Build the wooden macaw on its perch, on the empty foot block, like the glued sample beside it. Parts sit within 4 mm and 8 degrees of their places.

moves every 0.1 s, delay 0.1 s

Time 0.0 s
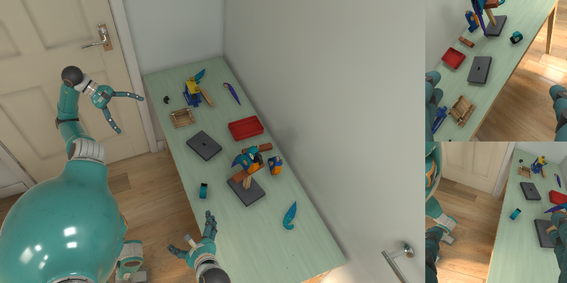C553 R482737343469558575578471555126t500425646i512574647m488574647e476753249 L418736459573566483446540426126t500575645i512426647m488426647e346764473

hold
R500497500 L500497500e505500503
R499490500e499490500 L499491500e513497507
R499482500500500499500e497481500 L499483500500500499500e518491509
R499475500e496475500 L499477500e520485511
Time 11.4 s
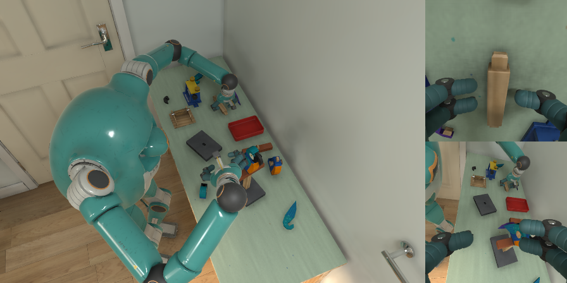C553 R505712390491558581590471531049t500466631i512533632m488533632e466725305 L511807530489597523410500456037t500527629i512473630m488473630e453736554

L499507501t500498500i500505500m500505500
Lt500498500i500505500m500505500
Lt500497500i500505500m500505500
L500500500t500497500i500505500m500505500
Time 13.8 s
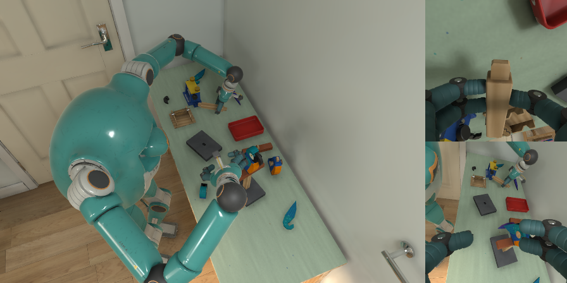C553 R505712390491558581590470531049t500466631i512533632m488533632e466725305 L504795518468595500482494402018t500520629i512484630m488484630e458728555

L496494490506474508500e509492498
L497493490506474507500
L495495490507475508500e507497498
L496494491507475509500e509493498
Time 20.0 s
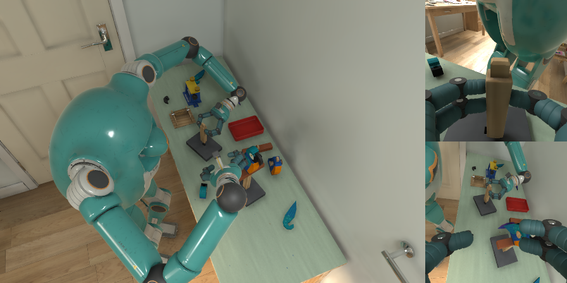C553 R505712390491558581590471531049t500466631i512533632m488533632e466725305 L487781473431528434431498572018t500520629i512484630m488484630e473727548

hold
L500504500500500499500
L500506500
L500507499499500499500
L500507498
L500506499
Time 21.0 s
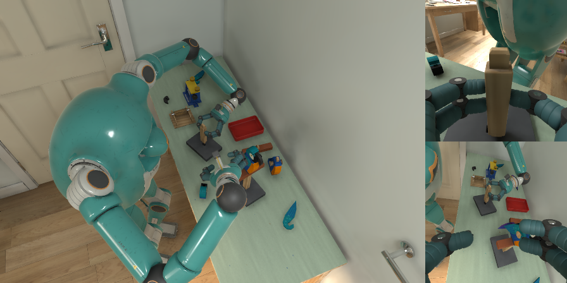C553 R505712390491558581590470531049t500466631i512533632m488533632e466725305 L487783472431529434431500572018t500520629i512484630m488485630e473729547

L500509500
L500509500
L500509500
L500510500
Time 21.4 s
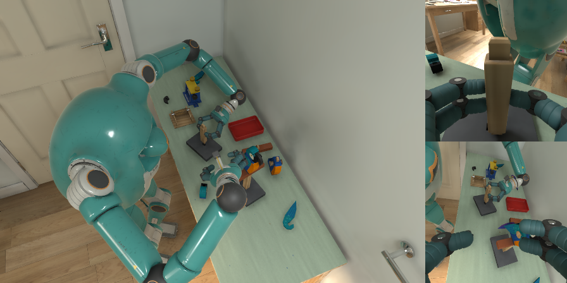C553 R505712390491558581590470531049t500466631i512533632m488533632e466725305 L487785472431529434431500572018t500520629i512484630m488485630e473730547

L500509500
L500507500
hold
L500504500
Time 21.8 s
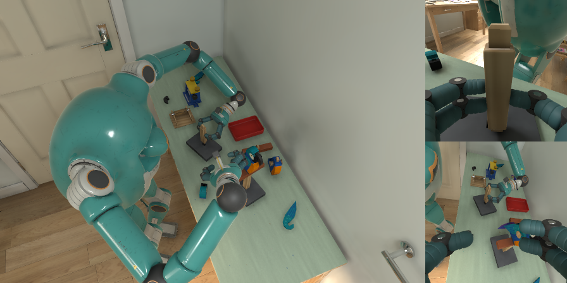C553 R505712390491558581590470531049t500466631i512533632m488533632e466725305 L487788472431529434431500572018t500520629i512484630m488485630e473731546

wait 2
L501501500
L501499500
L500499499498500499500
L500499498496500500500
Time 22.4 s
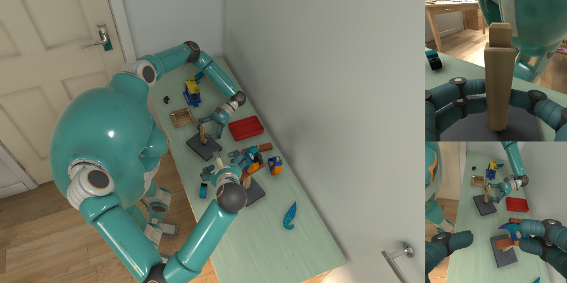C553 R505712390491558581590471531049t500466631i512533632m488533632e466725305 L488787472431529434431500572018t500520629i512484630m488485630e474731546

L500500497496500501500
L500500498496500500500
L500500499497500500500
L500500499
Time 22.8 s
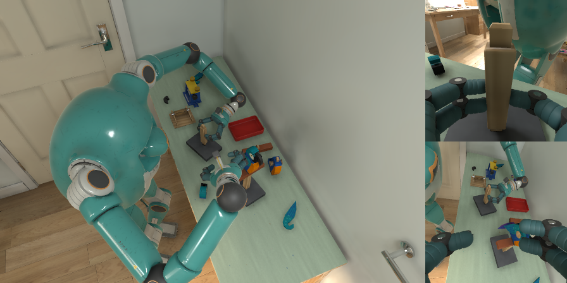C553 R505712390491558581590470531049t500466631i512533632m488533632e466725305 L488787471431525432431504572018t500520629i512484630m488485630e473733546

hold
hold
Lt500487493i500512494
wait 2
L500501500
L500503500501501501500
L500505500502501501500
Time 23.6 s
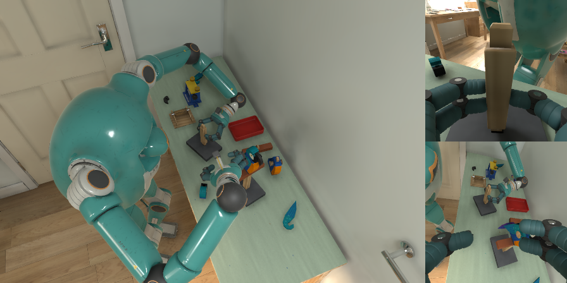C553 R505712390491558581590470531049t500466631i512533632m488533632e466725305 L488787471431524432430505572018t500520629i512484630m488485630e473733545

L500506499
L500507499
L501506500
L501506500
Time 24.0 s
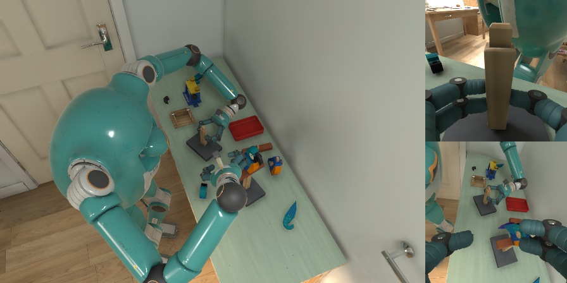C553 R505712390491558581590470531049t500466631i512533632m488533632e466725305 L488790470430525433431503572018t500520629i512484630m488485630e474735544

L500506499
L500504499
L500500500
hold
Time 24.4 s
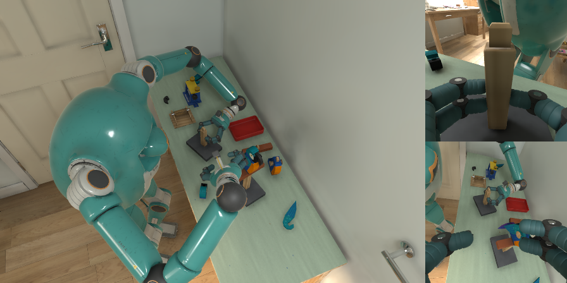C553 R505712390491558581590470531049t500466631i512533632m488533632e466725305 L488791470430525433431503572018t500520629i512484630m488485630e474736543

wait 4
L501500500t500488494i500511495m500509496
Lt500495498i500505498m500504499
L501500500t500501500i500499500m500499500
Lt500502500i500498500m500498500
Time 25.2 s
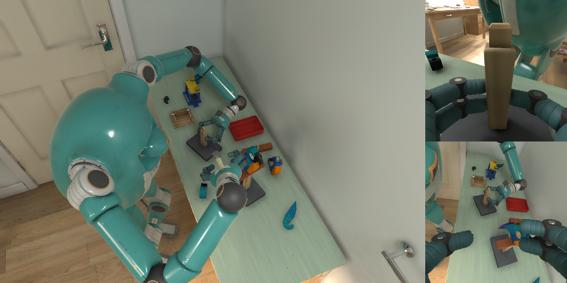C553 R505712390491558581590470531049t500466631i512533632m488533632e466725305 L488791470430525433431503572019t500521630i512484630m488485630e474736543

Lt500503500i500497500m500497500
Lt500504500i500496500m500496500
L500500501t500507500i500492500m500492500
L504498504t500504500
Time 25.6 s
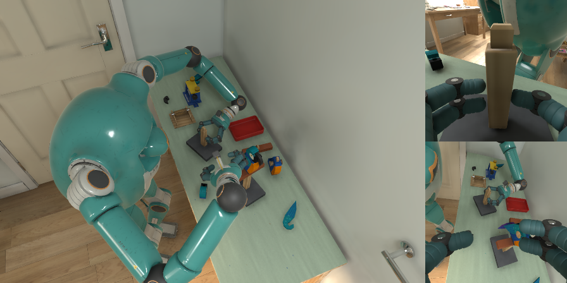C553 R505712390491558581590470531049t500466631i512533632m488533632e466725305 L488791471430525433431503572027t500525630i512480630m488481630e474736543

L509497508t500499500i500498500m500498500
L514495511501500495500t500505500i500493500m500492500
L518494511503500488500i500493500m500492500
L520494508505501481500
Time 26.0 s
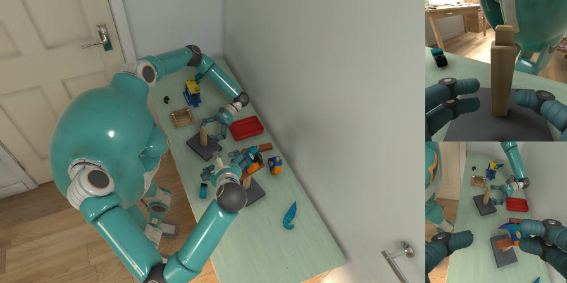C553 R505712390491558581590471531049t500466631i512533632m488533632e466725305 L493790474432529433431506572039t500529630i512473631m488473630e475734544

L519496503506501476500
L519497501507500473500
L519498500508500473500i500499500
L519498499508500473500
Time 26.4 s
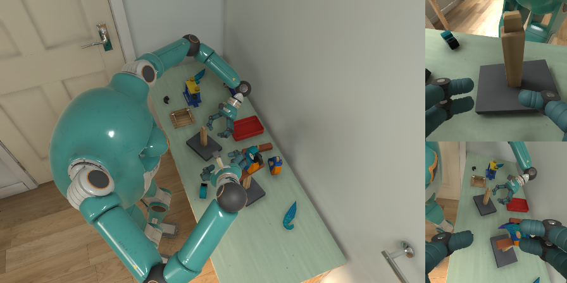C553 R505712390491558581590470531049t500466631i512533632m488533632e466725305 L502789476448558437437523574047t500533630i512469631m488468630e474724548

L518498499508500474500
L518498499508500474500
L518499499509500474500
L518500498510500474500
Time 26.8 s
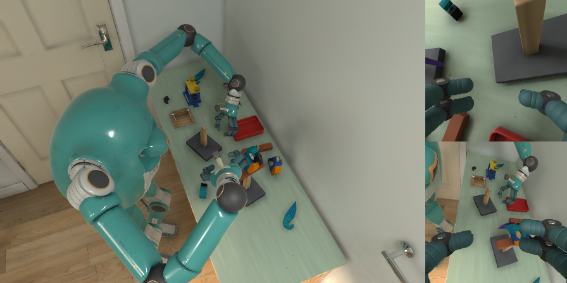C553 R505712390491558581590471531049t500466631i512533632m488533632e466725305 L511789475481583448451538578048t500533630i512468631m488468630e470712552

L519501498510500475500
L519501498510500477500
L518501497510499480500
L514501498508499485500
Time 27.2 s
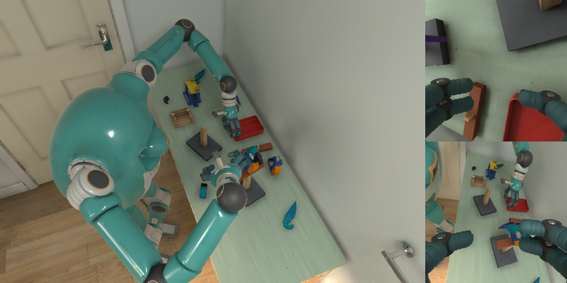C553 R505712390491558581590471531049t500466631i512533632m488533632e466725305 L519790474509591459463541583048t500533630i512468631m488468630e469709553

L509501497505500491500e501510499
L506501496504501494500e495529500
L508502498506500493500e489550499
L514503500509499490500e490561492
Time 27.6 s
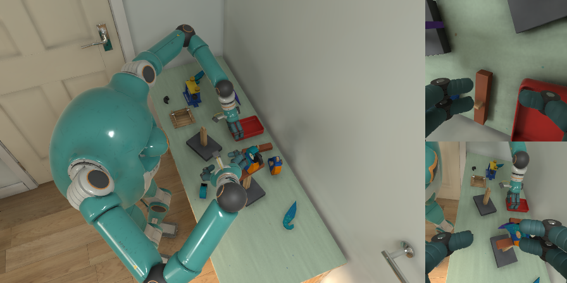C553 R505712390491558581590470531049t500466631i512533632m488533632e466725305 L523790473522592466469539587048t500533630i512468631m488468630e469715552

L523504499514498488500e502559481
L535506495520498488500e520554465
L544508491523499492500e535544452
L548510488524500499500
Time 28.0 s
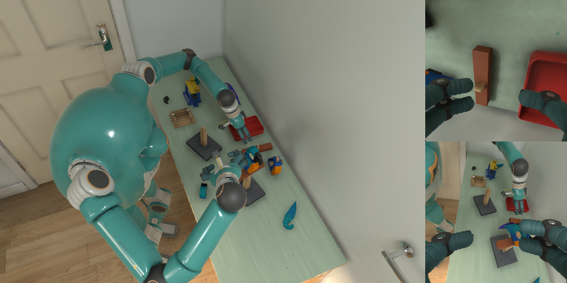C553 R505711390491558581590470531049t500466631i512533632m488533632e466725305 L536793472538592489472523593048t500533630i512468631m488468630e470740544

L545511488520500503500
L535511490511501502500
L523512494
L512512498
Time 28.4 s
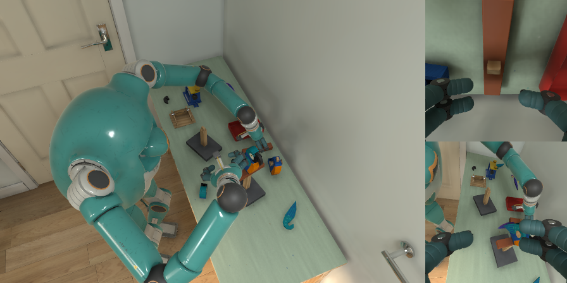C553 R505712390491558581590471531049t500466631i512533632m488533632e466725305 L553798468536593510473500596048t500533630i512468631m488468630e487747524

L505509500
L501505501
L500502500
hold
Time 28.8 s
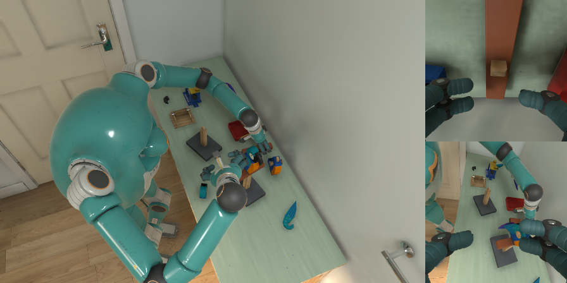C553 R505712390491558581590470531049t500466631i512533632m488533632e466725305 L555801468536593510473500596048t500533630i512468631m488468630e488748522

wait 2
L502507501
L504514501501501500500t500496500i500504500m500504500
L504516501i500505500m500505500
L504514501i500505500m500505500
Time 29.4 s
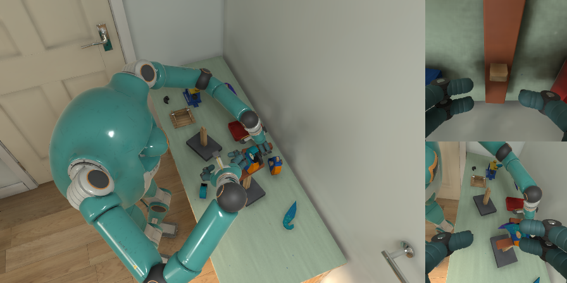C553 R505712390491558581590471531049t500466631i512533632m488533632e466725305 L556804468536593510474500596046t500532630i512469631m488469630e488749521

L503510502500501500500t500494500i500505500m500505500
L502507501i500505500m500505500
Li500505500m500505500
Lt500498500i500505500m500505500
